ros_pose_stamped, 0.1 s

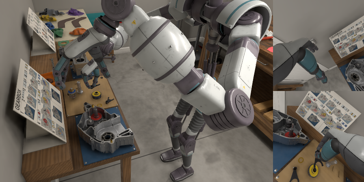R 660 -168 149, 3 3 -100, 97 25 4, 1, tips 22 43 153, 24 74 155, 9 55 79. L 729 302 521, 0 0 -100, -100 0 0, 119, tips 22 14 152, 30 -130 154, 6 -130 154. Base. Camera 773 870 895, -29 -74 -61, -94 35 3
right_pose: {position: {x: 0.6603, y: -0.1678, z: 0.1493}, orientation: {x: 0.611, y: 0.791, z: 0.022, w: 0.001}}
right_gripper: {position: 0.0010}
right_thumb: {thumb_x: 0.0217, thumb_y: 0.0430, thumb_z: 0.1527}
right_index: {index_x: 0.0239, index_y: 0.0740, index_z: 0.1545}
right_middle: {middle_x: 0.0089, middle_y: 0.0547, middle_z: 0.0789}
left_pose: {position: {x: 0.7293, y: 0.3020, z: 0.5209}, orientation: {x: 0.707, y: -0.707, z: -0.001, w: 0.002}}
left_gripper: {position: 0.1190}
left_thumb: {thumb_x: 0.0215, thumb_y: 0.0136, thumb_z: 0.1519}
left_index: {index_x: 0.0299, index_y: -0.1296, index_z: 0.1536}
left_middle: {middle_x: 0.0058, middle_y: -0.1301, middle_z: 0.1545}
base: {forward: 0.0000, left: 0.0000, turn_left: 0.000}

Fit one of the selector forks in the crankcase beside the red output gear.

right_pose: {position: {x: 0.6729, y: -0.1153, z: 0.1540}, orientation: {x: 0.611, y: 0.791, z: 0.022, w: 0.002}}
right_gripper: {position: 0.0000}
right_thumb: {thumb_x: 0.0240, thumb_y: 0.0591, thumb_z: 0.1477}
right_index: {index_x: 0.0265, index_y: 0.0577, index_z: 0.1490}
right_middle: {middle_x: 0.0088, middle_y: 0.0547, middle_z: 0.0787}
left_pose: {position: {x: 0.7294, y: 0.3023, z: 0.5207}, orientation: {x: 0.707, y: -0.707, z: 0.000, w: 0.003}}
base: {forward: 0.0001, left: -0.0001, turn_left: 0.000}
